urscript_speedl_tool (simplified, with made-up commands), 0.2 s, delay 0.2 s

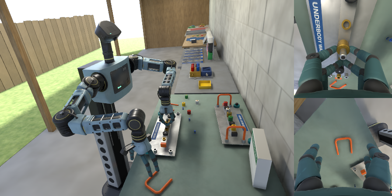R -86 588 598, 1 100 0, -63 0 77, 112, tips 18 -65 131, 19 65 131, -19 65 131, -19 -65 131. L 50 673 1010, -2 99 -10, 99 0 -13, 23, tips 18 20 130, 19 -19 130, -19 -5 126, -19 6 126. Base. Camera 1607, -5 43 90, 99 12 0

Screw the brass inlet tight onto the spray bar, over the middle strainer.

right: speedl(in_tool([0.000, 0.000, 0.000, 0.00, 0.00, 0.00]), a=5)
right: rq_move(0)
right: set_thumb([0.000, 0.000, 0.000])
right: set_index([0.000, 0.000, 0.000])
right: set_middle([0.000, 0.000, 0.000])
right: set_ring([0.000, 0.000, 0.000])
left: speedl(in_tool([0.008, -0.039, 0.000, 0.21, 0.00, 2.04]), a=5)
left: rq_move(235)
left: set_thumb([0.000, 0.000, 0.000])
left: set_index([0.000, 0.000, 0.000])
left: set_middle([0.000, 0.000, 0.000])
left: set_ring([0.000, 0.000, 0.000])
set_base([0.000, 0.000, 0.00])
